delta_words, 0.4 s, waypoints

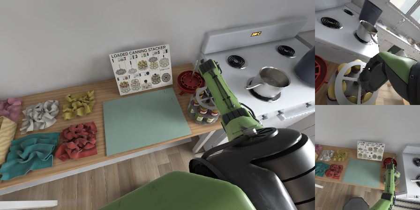R 321 660 519, -6 100 5, 100 6 -1, 33, tips 15 22 124, 24 71 125, 6 70 124, -10 40 61. Base. Head -25 57. Camera 886, 0 84 54, 100 0 0

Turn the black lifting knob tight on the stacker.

R right 0 tipnear 1 cw 41 tipleft 2 close 14t501517496i499492498m500493499r500501497 B500500500 E503497
